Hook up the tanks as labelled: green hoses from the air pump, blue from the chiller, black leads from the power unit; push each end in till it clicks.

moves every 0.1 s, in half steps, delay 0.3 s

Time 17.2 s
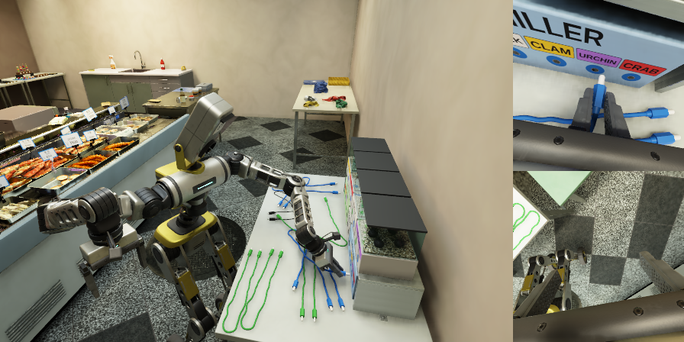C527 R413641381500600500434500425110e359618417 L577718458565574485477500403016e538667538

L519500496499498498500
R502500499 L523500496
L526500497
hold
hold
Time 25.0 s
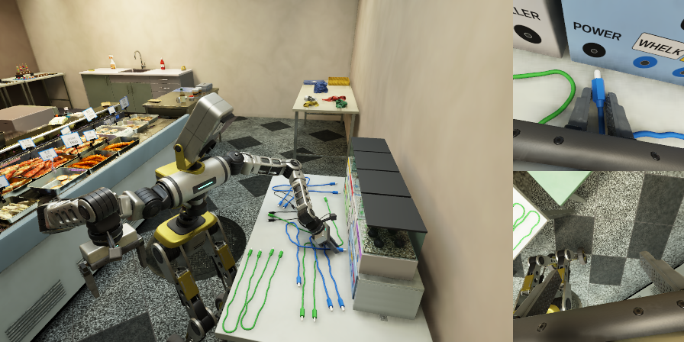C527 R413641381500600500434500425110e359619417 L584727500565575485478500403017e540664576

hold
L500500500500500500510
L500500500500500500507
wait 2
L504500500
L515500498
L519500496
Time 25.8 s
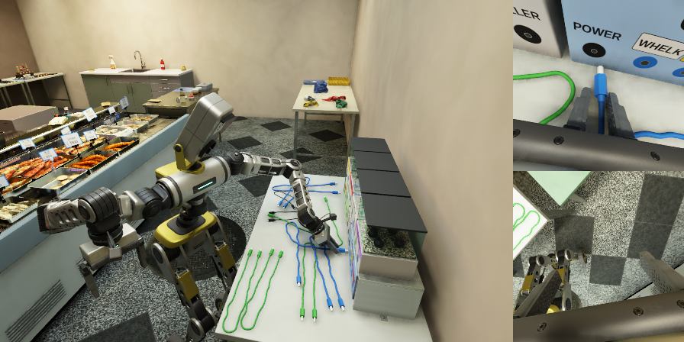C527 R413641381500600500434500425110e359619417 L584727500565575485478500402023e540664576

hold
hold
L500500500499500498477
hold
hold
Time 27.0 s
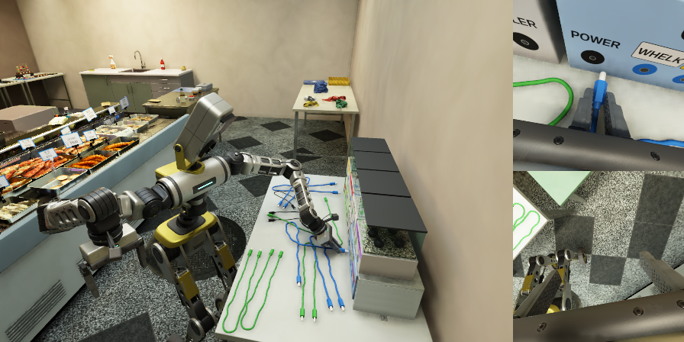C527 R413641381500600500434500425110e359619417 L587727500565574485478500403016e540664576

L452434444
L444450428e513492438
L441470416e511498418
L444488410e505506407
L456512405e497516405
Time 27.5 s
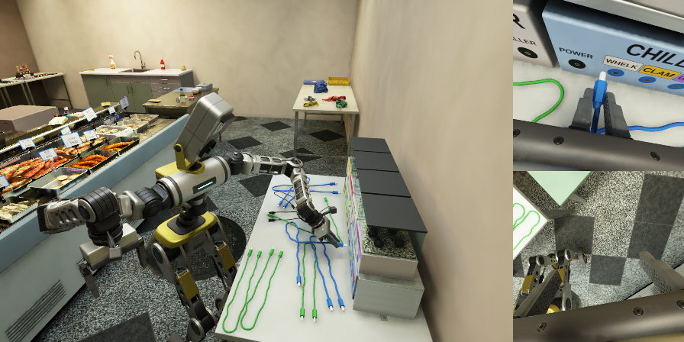C527 R413641381500600500434500425110e359619417 L581713493566574485478500403016e541661572

L475530406
L503542427
L525540451498500501500
L535530473
L532518487
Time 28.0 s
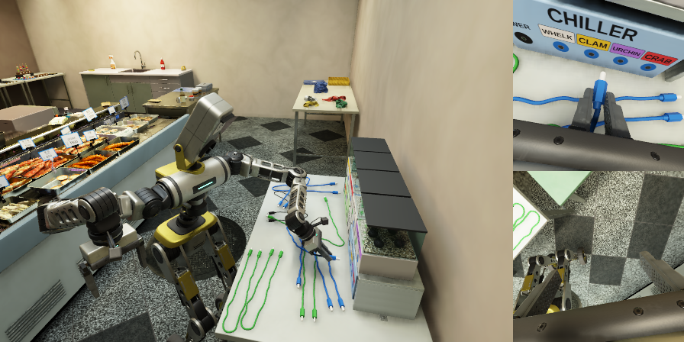C527 R413641381500600500434500425110e359619417 L568713467565574486478500402016e541665545

L518506495
hold
hold
L507500501500500496500
L514500501499500489500
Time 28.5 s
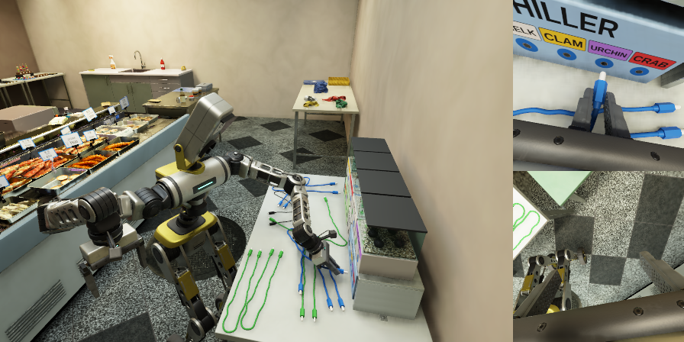C527 R413641381500600500434500425110e359619417 L575719461565574485478500402016e539666541

L520502498
L523500496
L527498494499500498500
L528498493498500497500
L533498493499498494500
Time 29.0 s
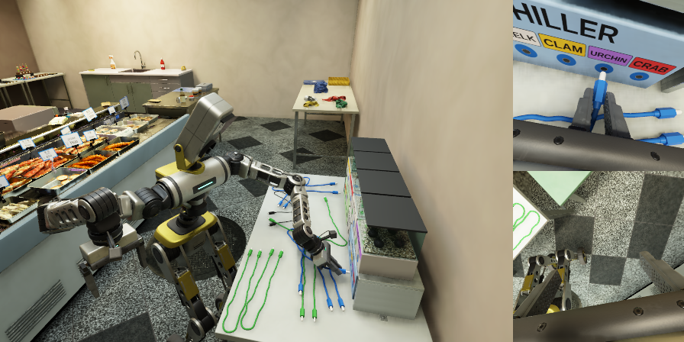C527 R413641381500600500434500425110e359619417 L577719461569571484478500403016e539667541

L537498493498498492500
L542498493497500490500
L547498494
L545496495
L536496495
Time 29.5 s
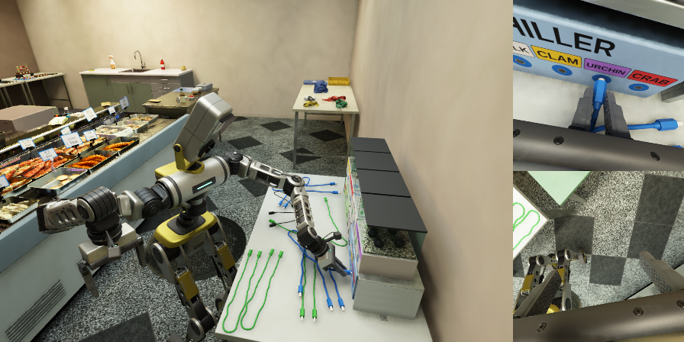C527 R412641381500600500434500425110e359619417 L581719460569570485478500402016e538667539

L527496499497500495500
L516496500498500497500
L504496503499500498500
L495496503499498503500
L493496504
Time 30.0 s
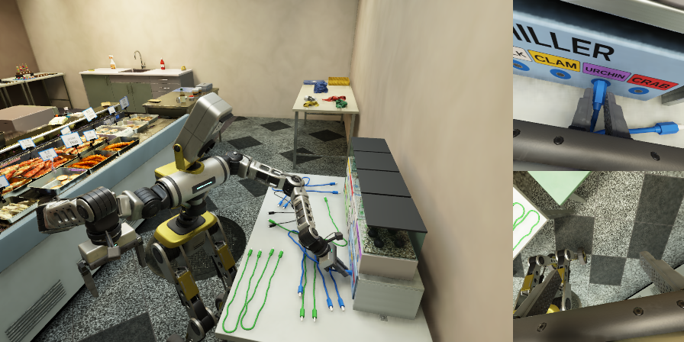C527 R412641381500600500434500425110e359619417 L582719460569570484478500403016e539667539

hold
hold
L493496504502500499516
hold
L495498503500498500500
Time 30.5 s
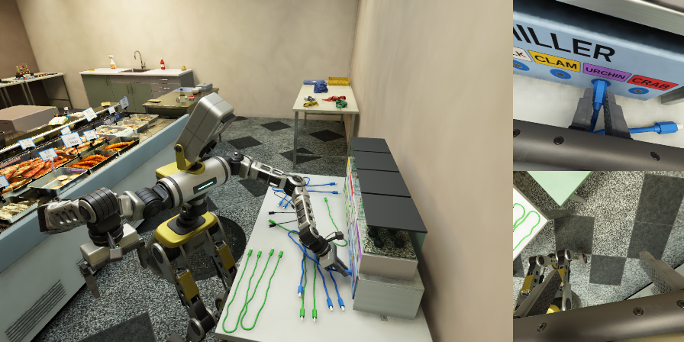C527 R413641381500600500434500425110e359619417 L582719460569571484478500403016e539667540

L500502500
L497500499
L486494503
L471486510
L458468528500504500500
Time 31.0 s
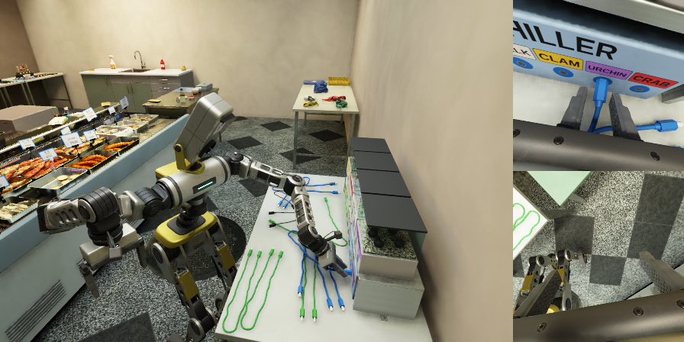C527 R413641381500600500434500425110e359619417 L582719460569571485478500402032e539667540

L457450550500508500500e518472561
L470450577500512500500
L488460596501518502500
L500470606501522502500
L502476609501526502500
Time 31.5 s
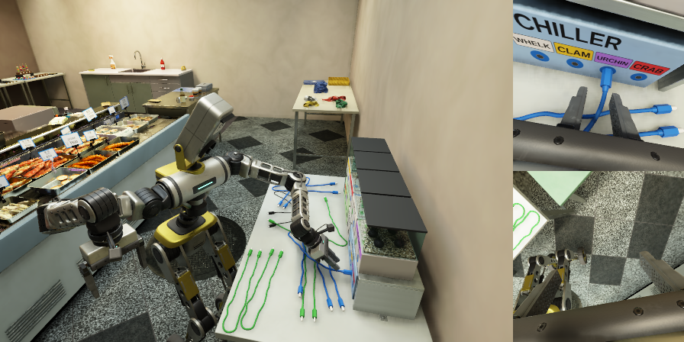C527 R413641381500600500434500425110e359618417 L574712466568571482475500403032e541664547

L498486611501526502500
L498490611501524502500
L496494610501524502500
L491494611501526502500
L487498611501526502500
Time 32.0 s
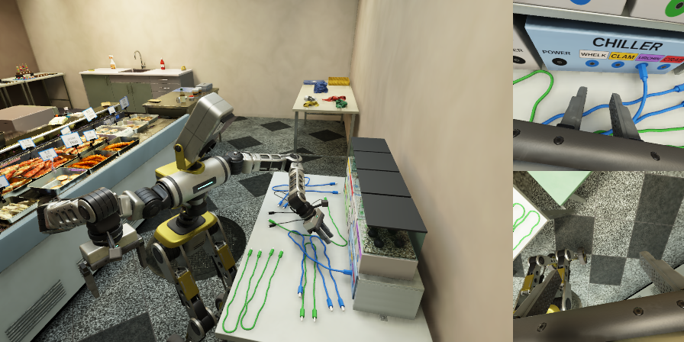C527 R413641381500600500434500425110e359619417 L572704494563571469456500410032e540656582

L484500610503526501500
L481504609503526501500
L479504609501524502500e400458568
L477506598501522502500
L477504586500520500500
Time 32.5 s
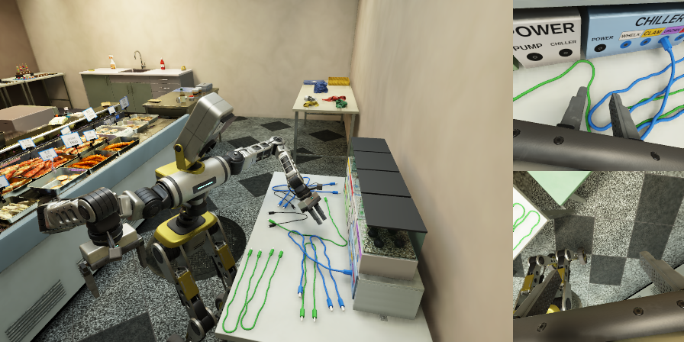C527 R413641381500600500434500425110e359618417 L570703523553573456436500423032e520646614

L477506577500520500500
L478504570500518500500e452454509
L478504567503516501500
L477506568503518501500
L469508579500522500500
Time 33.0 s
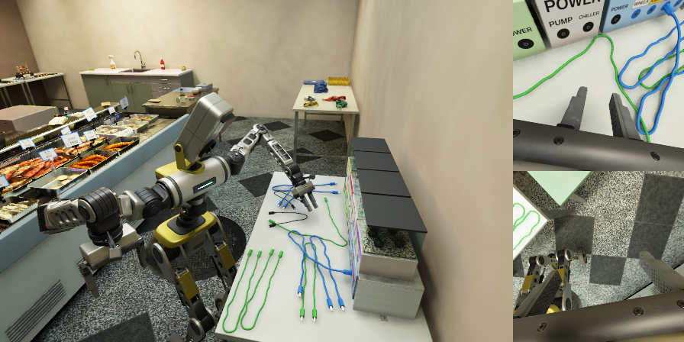C527 R413641381500600500434500425110e359619417 L564705548543573447422499437032e498633626

L458512593500526500500
L450516599501528502500
L447520597501526502500
L448524591502520499500e442534503
L450528583502516499500
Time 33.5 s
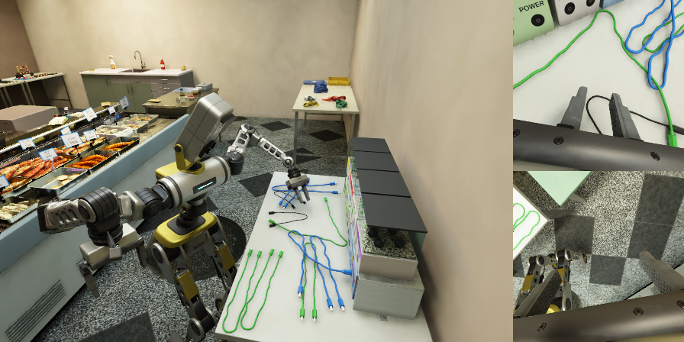C527 R413641381500600500434500425110e359619417 L557707570533574441413500451032e479637632

L463530557
L479526532
L492516511
L497506504
hold
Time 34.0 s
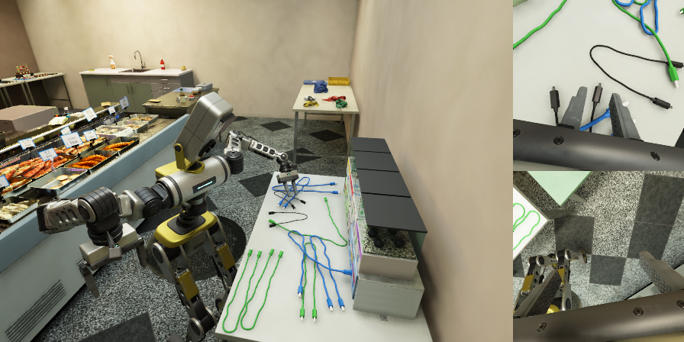C527 R413641381500600500434500425110e359618417 L544714593523574437406500466032e464646633

hold
L505508488500502500497
L508522477500504500500
L512540468500508500500
L512554468500510500500
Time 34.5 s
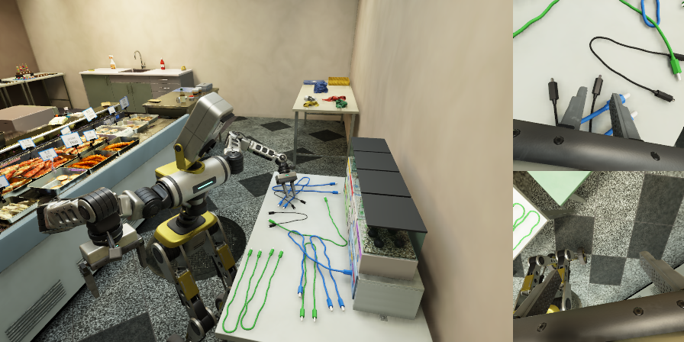C527 R413641381500600500434500425110e359618417 L543716593522574437406500467029e465646633

L508550477
L504536491
L501518497
L500506500
L500506500501500502471
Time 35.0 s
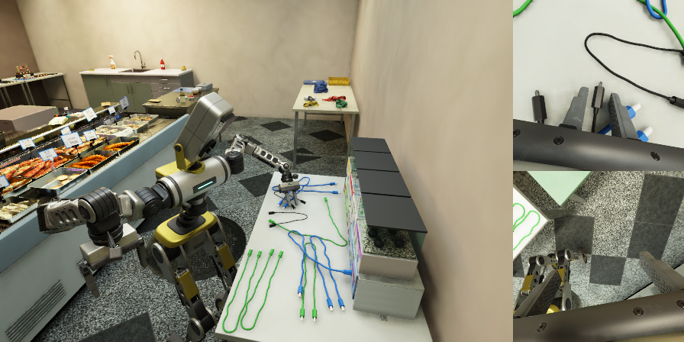C527 R413641381500600500434500425110e359618417 L545726587519574435404500472029e472650633

hold
hold
hold
hold
hold
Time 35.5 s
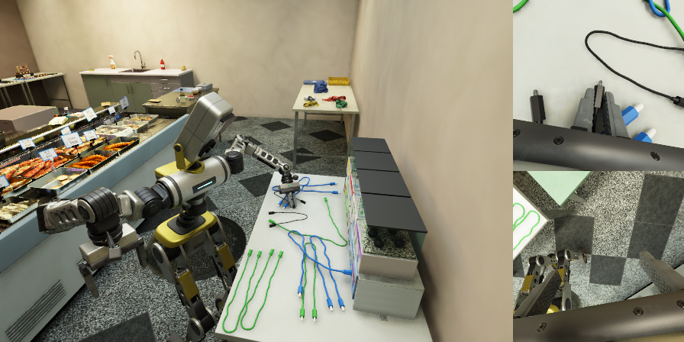C527 R413641381500600500434500425110e359618417 L546727586519574435404500472013e473651633

L499492498
L502476495500498500500
L512452484500490500500e489480501
L520438470500480500500
L529442458500472500500
L536454450500466500500
L544466443500464500500
L545474445500464500500
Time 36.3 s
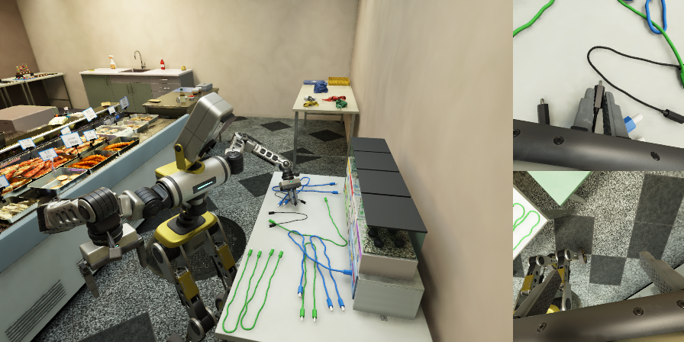C527 R413641381500600500434500425110e359618417 L548719583523574437406500465013e472647633

L536484454500470500500
L527492466499478498500e551452480
L524496473499482498500e548460480
L525494475500482500500e555450471
L519496473498484501500e552458471
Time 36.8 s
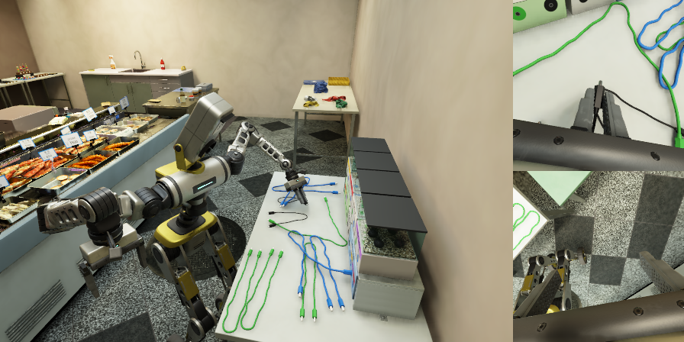C527 R413641381500600500434500425110e359619417 L559710569542575449422500437013e486629629

L516502475498486501500e538486481
L516500479498486501500e516512500
L518498483500486500500e507534508
L518500483500486500500
L517500481500488500500
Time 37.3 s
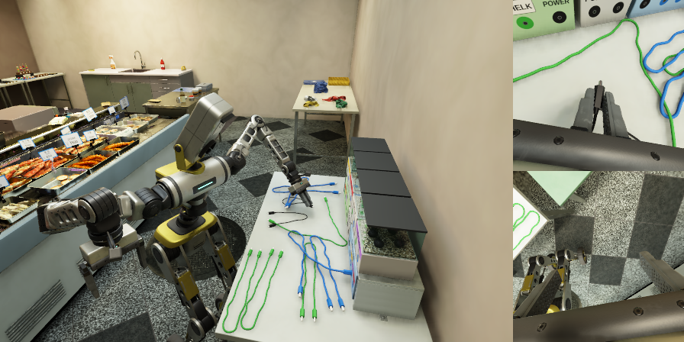C527 R413641381500600500434500425110e359618417 L564709562549575454432500427013e496623624

L525502475500484500500
L538506462500474500500
L552510450500464500500
L557512447500462500500
L559516450502462499500
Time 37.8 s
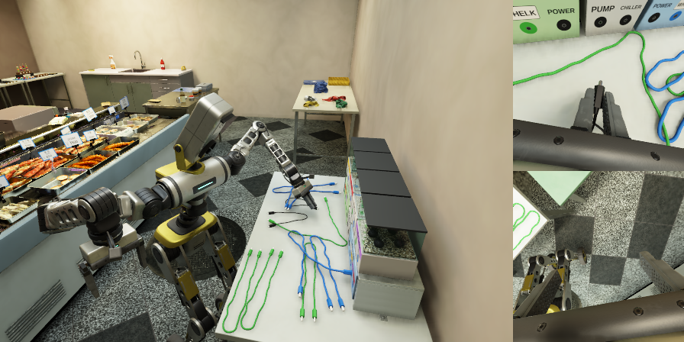C527 R413641381500600500434500425110e359619417 L568709557553575460440499420013e499632626

L561522454502464499500
L559524458499470498500
L555526467499482498500
L547524478500492500500
L539518487
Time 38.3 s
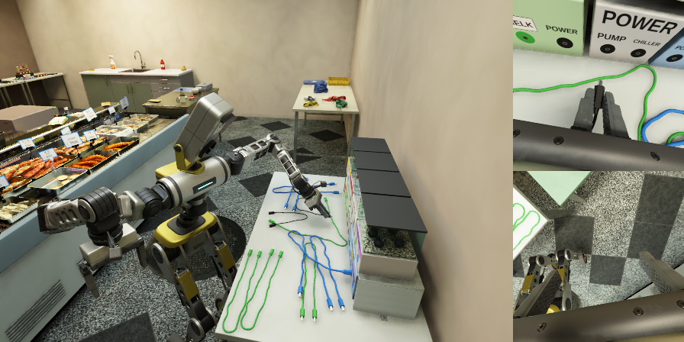C527 R413641381500600500434500425110e359619417 L583713543564575480470500405013e519646615

L526510492
hold
L502500499
hold
hold
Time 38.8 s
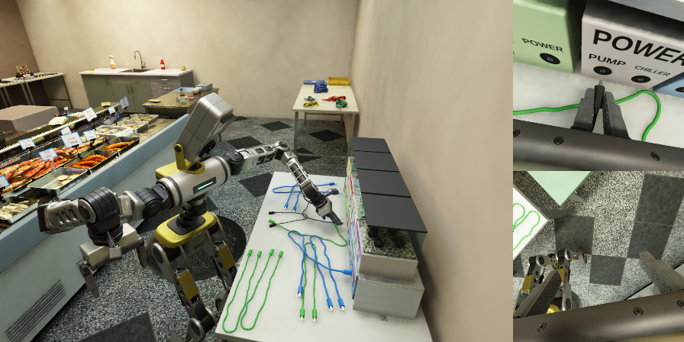C527 R413641381500600500434500425110e359619417 L595719537565574486478500402013e528651605

L504502500499500498500
L511502499
L517502497499500498500
L521500497
L523500496499500498500
L525498495500500496500
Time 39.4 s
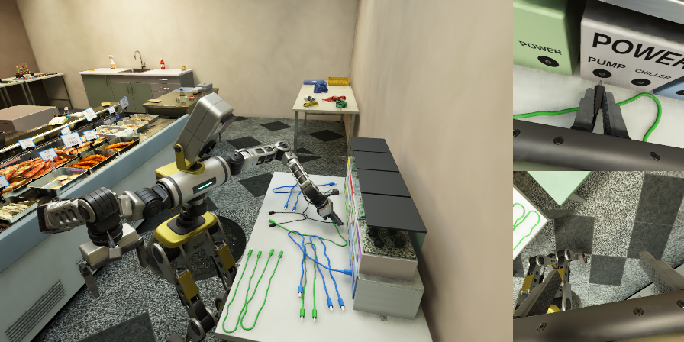C527 R413641381500600500434500425110e359619417 L596719537566574485478500402013e528651604

L533498493499500494500
L537500493499500494500
L536500494499500494500
L540500494498500492500
L542500493
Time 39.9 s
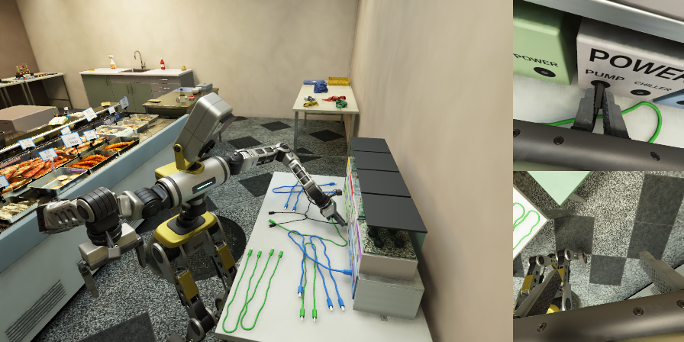C527 R412641381500600500434500425110e359619417 L600719536567573485478500402013e530652602

L540500494
L529502495498500492500
L517502497499500494500
L506502499499500498500
L498500501500500500500
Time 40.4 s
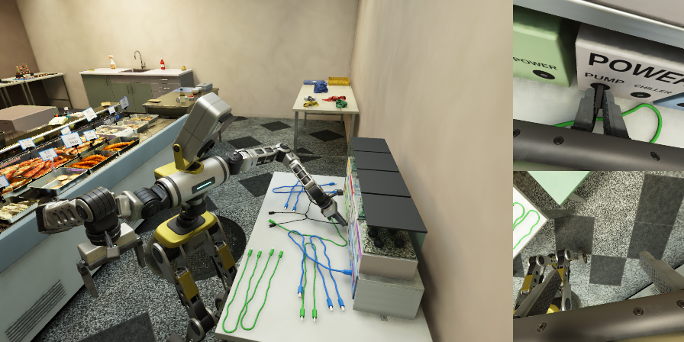C527 R412641381500600500434500425110e359619417 L601719536566574485478500403013e530653602

L496500500
hold
hold
L496500500500500500519
hold
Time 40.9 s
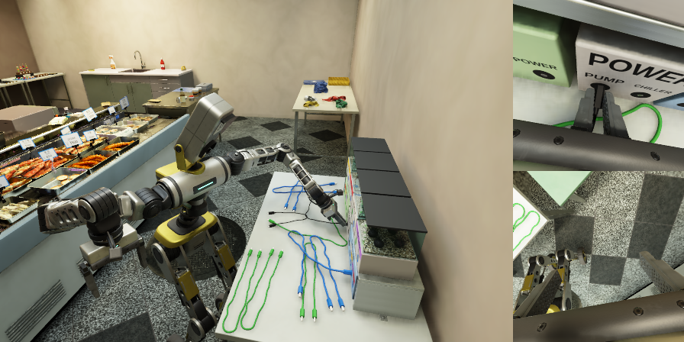C527 R413641381500600500434500425110e359619417 L601719536566573485478500403013e530652602

hold
hold
L498502501
L488496502
L473488509500498500500
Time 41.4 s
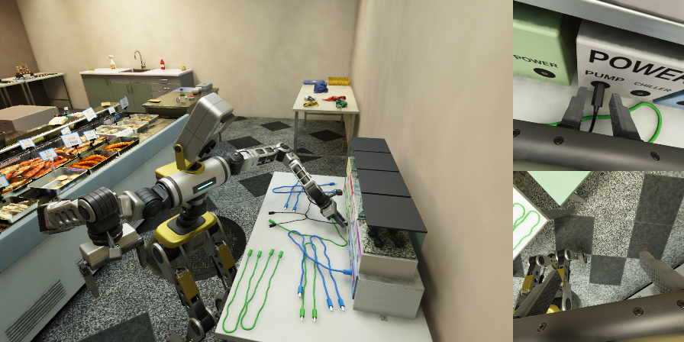C527 R413641381500600500434500425110e359619417 L600719536566573485478500403032e529652603

L455474518500490500500
L446464530500482500500
L452462536500474500500
L463468544501466502500
L472474548501462502500
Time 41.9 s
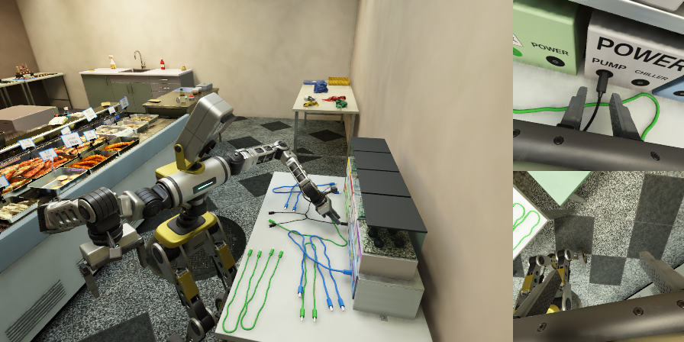C527 R413641381500600500434500425110e359619417 L593715539567573488482500402032e527651606

L477478552500462500500
L480482555500462500500
L481486556500462500500
L482488558500462500500
L483492560501462502500
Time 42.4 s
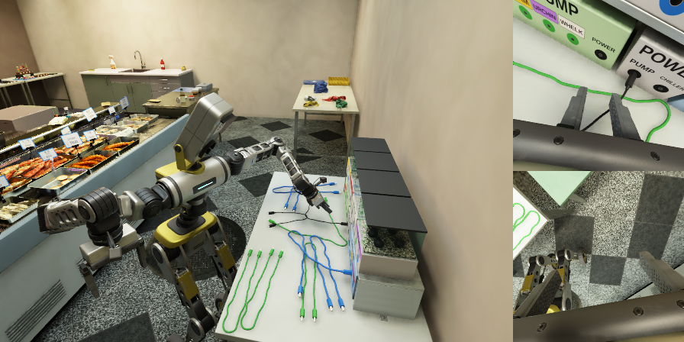C527 R413641381500600500434500425110e359619417 L584707552567573509514500401032e523647611

L486496561499462503500
L488498560500462500500
L486500561500462500500
L488502560500462500500
L489504561500462500500
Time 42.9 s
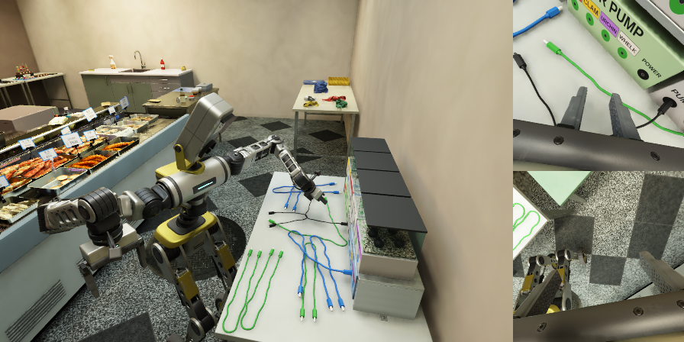C527 R413641381500600500434500425110e359619417 L580705568559574532547500412032e520646614

L489504561501462502500
L488508560501462502500
L490510559500462500500
L490514559500464500500
L489516561500464500500
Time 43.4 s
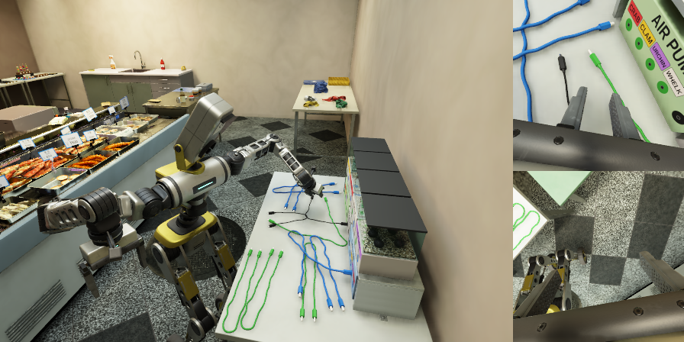C527 R413641381500600500434500425110e359619417 L577706586542574552577500437032e517644616

L489522561500466500500
L490528559500470500500
L492530543500482500500
L496528525500492500500
L499516510
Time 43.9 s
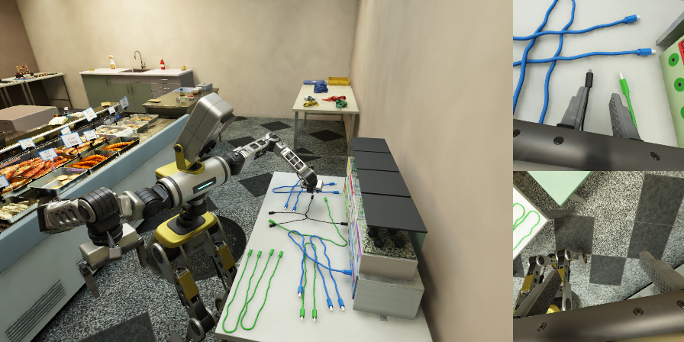C527 R413641381500600500434500425110e359619417 L574710600526574562592500462032e516644617

hold
hold
L499500498
L500502500500500500497
L503510510
L506522519
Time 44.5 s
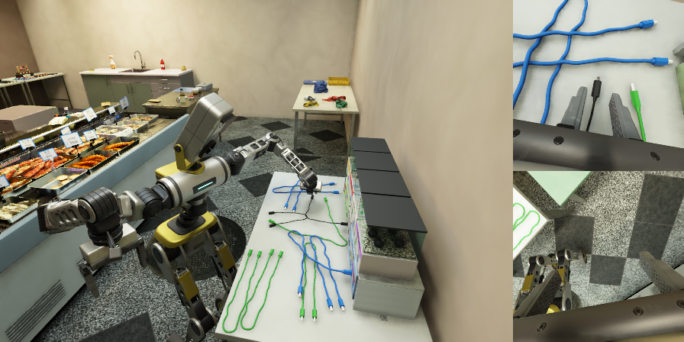C527 R413641381500600500434500425110e359619417 L573715605522574563595500468032e516644617

L509540527
L509554527500498500500
L506550519
L502536508
L501518502
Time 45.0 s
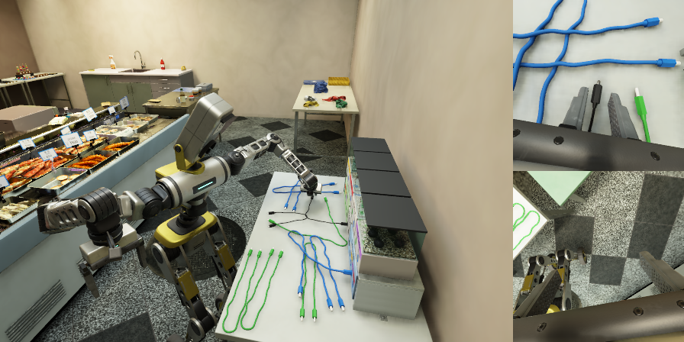C527 R413641381500600500434500425110e359619417 L575721610521574564595500468029e516644617

hold
L500506500498500501471
hold
hold
hold
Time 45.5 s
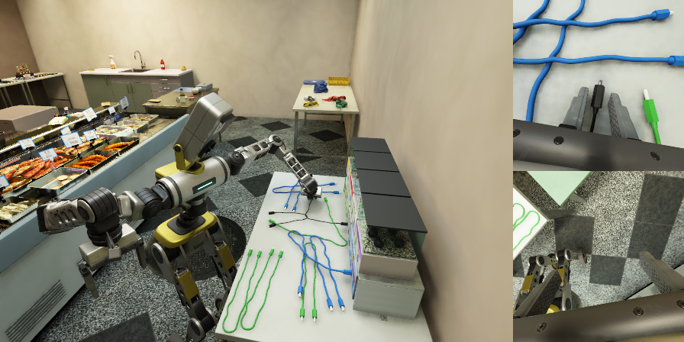C527 R413641381500600500434500425110e359619417 L576727611521574564595500469029e519646615

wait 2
L500490500
L500474496500504500500
L501454486500514500500e480490518
L502444471500526500500e473490522
L504450463500534500500
L505462460500536500500
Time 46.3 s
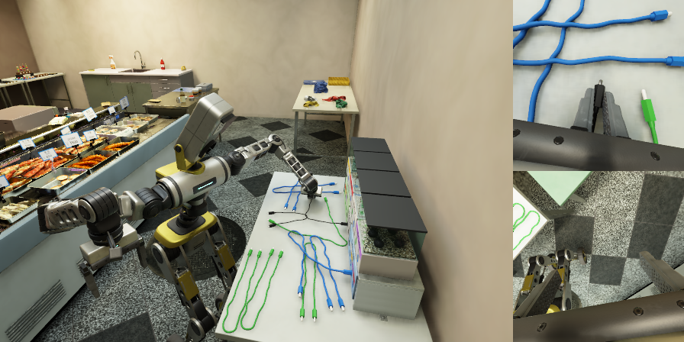C527 R413641381500600500434500425110e359619417 L575724611522574563594500467013e516644617

L506472458500538500500
L508476454500540500500
L509480451500540500500
L508484449500538500500
L510488448500538500500
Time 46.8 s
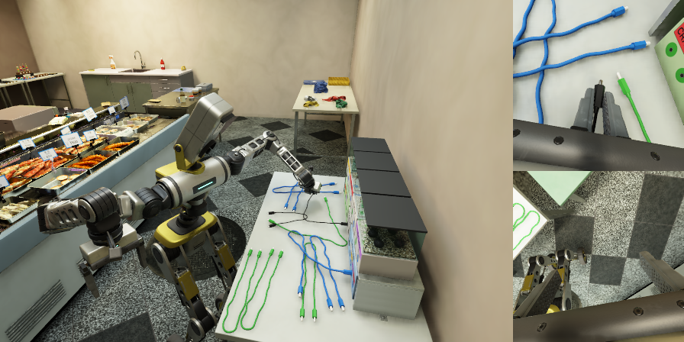C527 R413641381500600500434500425110e359619417 L576713601539575554581500441013e511642620

L510492448500538500500
L513496449500538500500
L514498448500540500500
L516500447499540498500
L517502449499538498500
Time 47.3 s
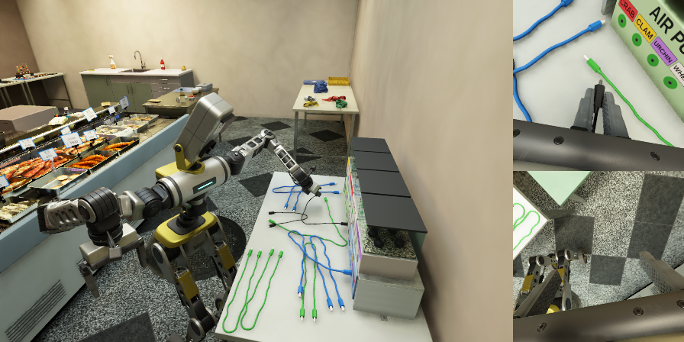C527 R413641381500600500434500425110e359619417 L579709588556574537555500416013e509640621

L518506451500538500500
L519508452500538500500
L522510453498540501500
L525514454498540501500
L527518455500538500500
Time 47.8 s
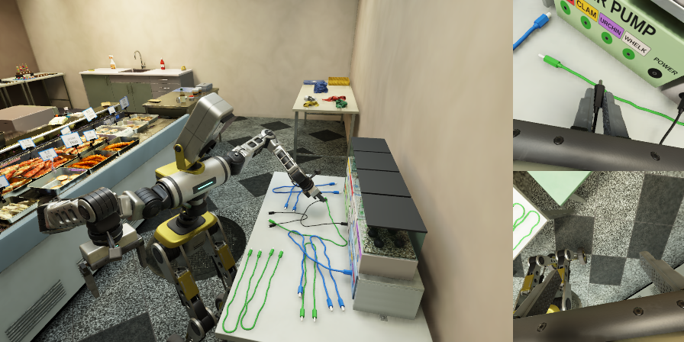C527 R413641381500600500434500425110e359619417 L583710573566574513518500402013e510640621

L531520457500536500500
L540524461500528500500
L546528467500518500500
L542524476
L532514487
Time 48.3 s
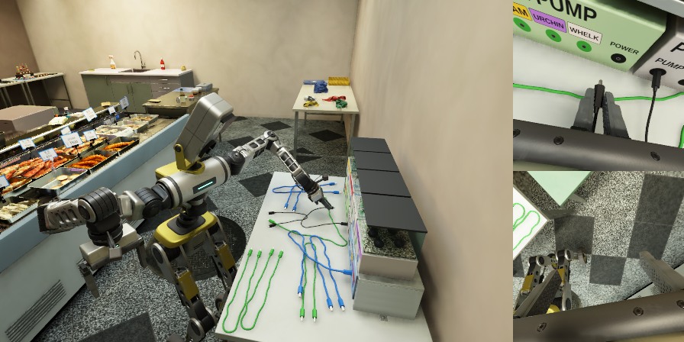C527 R413641381500600500434500425110e359619417 L590714562566575491486500401013e514642619

L518506495
hold
hold
hold
hold
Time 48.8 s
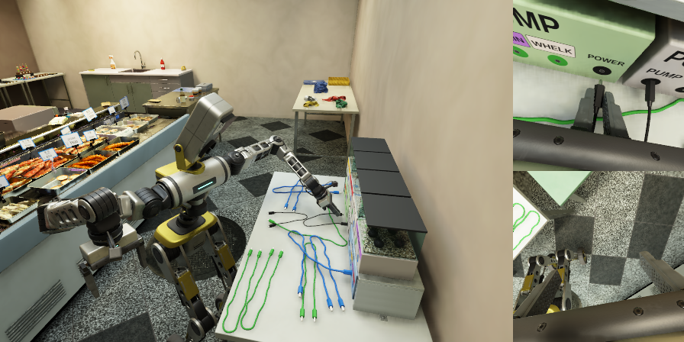C527 R413641381500600500434500425110e359619417 L599719556565575486478500402013e521647613

L505500502499500498500
L512500500
L519500496499502498500
L522500494
L522500494501500497500
L525500495500498496500
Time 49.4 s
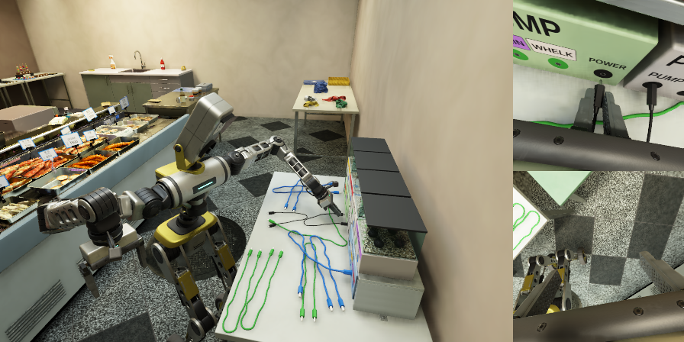C527 R413641381500600500434500425110e359619417 L601719556566574485478500402013e521647613

L531498494499500494500
L536500494499500494500
L537500493498500492500
L540500494
L542500493
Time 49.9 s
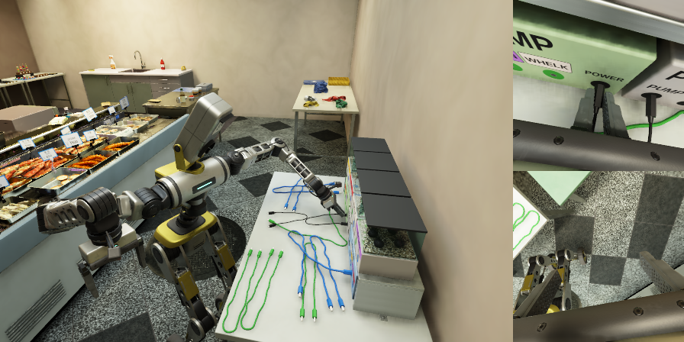C527 R412641381500600500434500425110e359619417 L605719555567573485478500402013e523648611

L539500492
L531500494498500492500
L519500496499500494500
L506500499499500498500
L497500499
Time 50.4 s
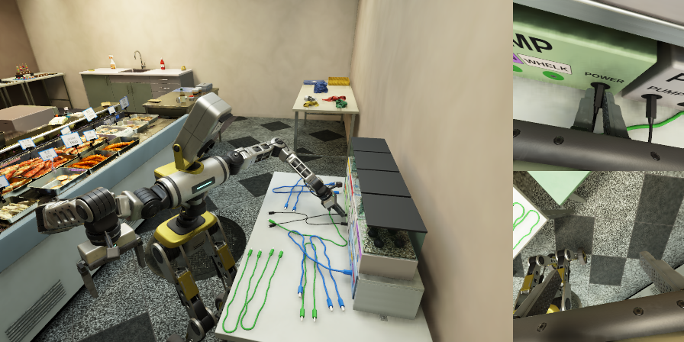C527 R412641381500600500434500425110e359619417 L605719555566574485478500402013e523649610

L496500500500500500500
hold
hold
L496500500500500500519
hold
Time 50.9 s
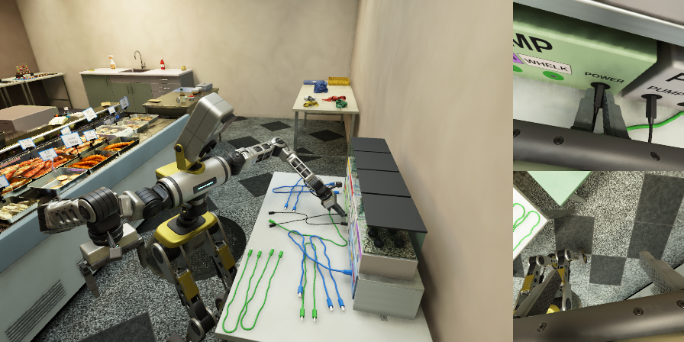C527 R413641381500600500434500425110e359619417 L605719555566573485478500402013e523648611

hold
L500500500
L497500499
L486494503
L472488507499502503500
L459476512500510509500
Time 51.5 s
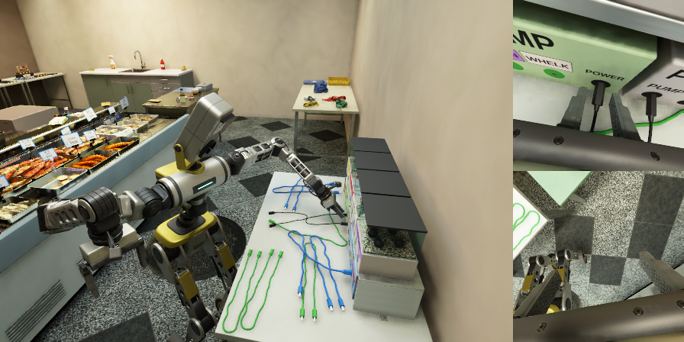C527 R413641381500600500434500425110e359619417 L604719555566573485478500402032e523648611

L450468517504516516500
L455468518507522521500e467482528
L466472517508528523500
L474476519509530525500
L473478522512530525500
